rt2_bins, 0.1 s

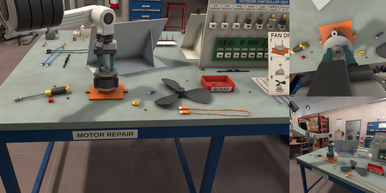R 812 -28 1002, 0 0 -100, 21 -98 0, 42. Base. Camera -211 -298 1479, 86 8 -51, 11 -99 4

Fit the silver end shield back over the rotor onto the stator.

0 128 127 126 128 128 128 169 128 128 128
